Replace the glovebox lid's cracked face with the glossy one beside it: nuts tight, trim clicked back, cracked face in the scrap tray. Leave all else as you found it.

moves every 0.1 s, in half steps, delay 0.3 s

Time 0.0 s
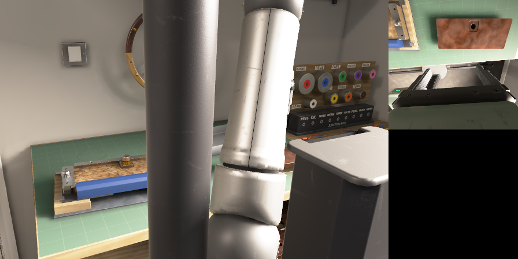C519 R557566482500600500589500545110e533493396

hold
B500495500
B500482500
B500466500
B500455500
B500453500
B500461501
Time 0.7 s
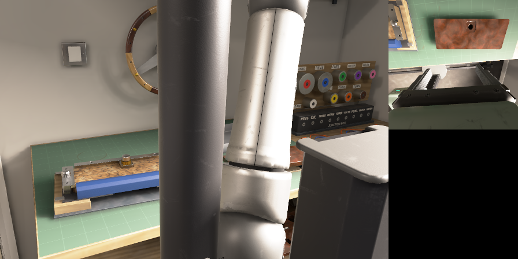C519 R561566484500600500589500545110e535493397

B500476501
hold
hold
hold
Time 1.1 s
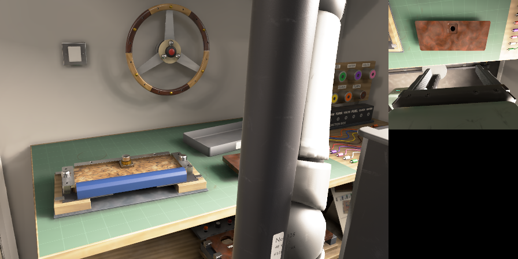C519 R578566493500600500589500545110e553493406

hold
hold
hold
R482502498500500500460
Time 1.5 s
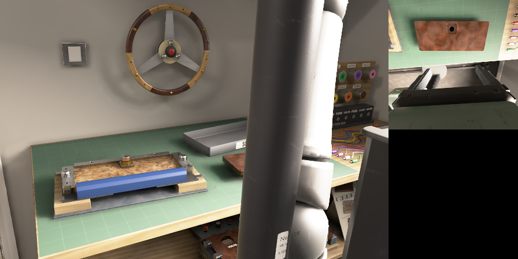C519 R578566493500600500589500545110e554493407

R460506497500500500460
R433508495500500500460
R413512495500500500468
R399514492
R395514493
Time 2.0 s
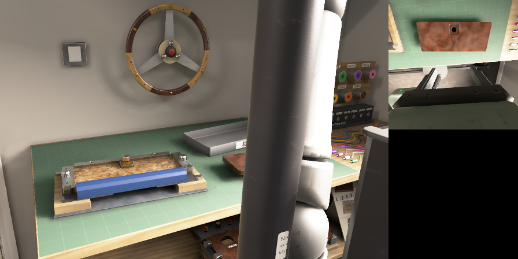C519 R574567492500600500589500545070e553492406

R393514492
R393516492
R393516492
R393514492
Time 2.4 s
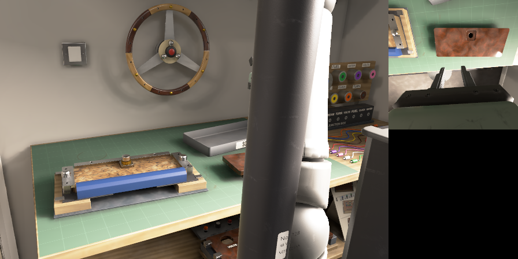C519 R553569491500600500589500545038e546491403

R393516492
R393516492
R395518491
R395518493
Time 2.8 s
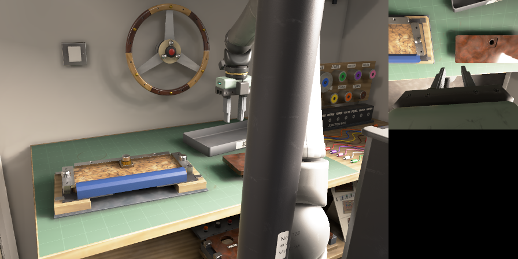C519 R529573489500600500589500545038e540490403

R395518493
R395520493
R395522493
R395524493
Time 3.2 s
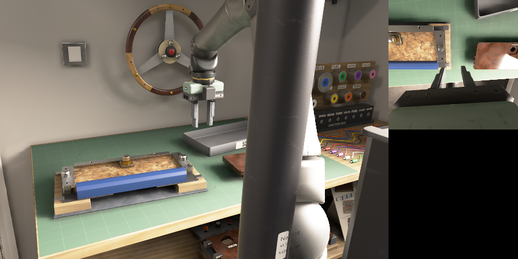C519 R506577487500600500589500545038e534492406

R395526491
R397528491
R399534494
R403538494
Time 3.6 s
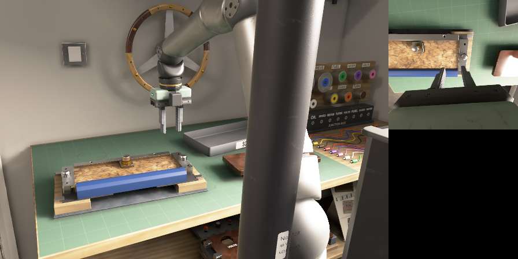C519 R482581486500600500589500545038e525496411

R417542494
R440544495
R466536496
R486524499
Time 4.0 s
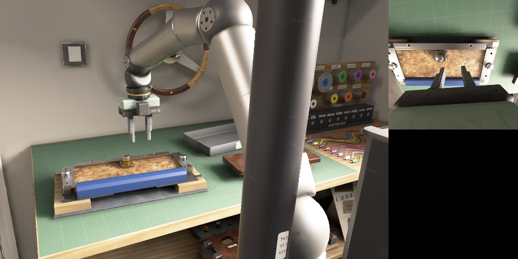C519 R460589484501600500589500545038e514502418

R498512500
hold
hold
hold
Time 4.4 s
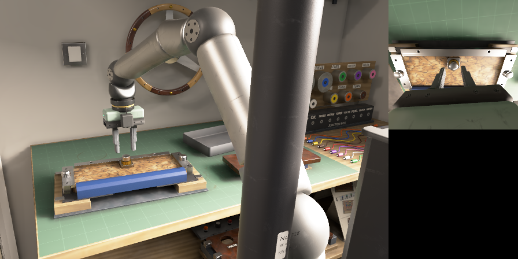C519 R451597483500600500589500545038e508507421

R502508502
R502518502
R502524502e504506511
R502522500
